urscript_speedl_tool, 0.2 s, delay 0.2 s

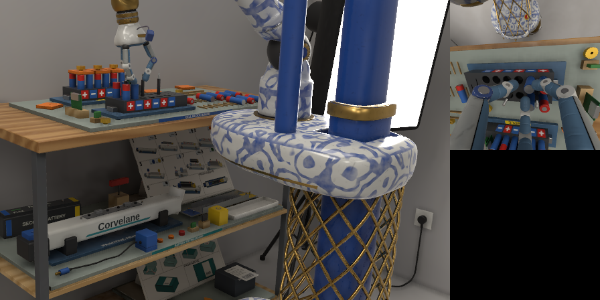R -232 208 1599, 17 98 5, -96 17 -23, 27, tips 0 -21 147, 19 11 146, -19 12 146. Base. Camera 1186, 1 24 97, 100 -5 0

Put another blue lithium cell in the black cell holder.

speedl(in_tool([-0.165, -0.149, -0.010, -0.16, 0.01, 0.91]), a=5)
rq_move(200)
set_thumb([0.000, 0.000, 0.000])
set_index([0.000, 0.000, 0.000])
set_middle([0.000, 0.000, 0.000])
set_base([0.000, 0.000, 0.00])
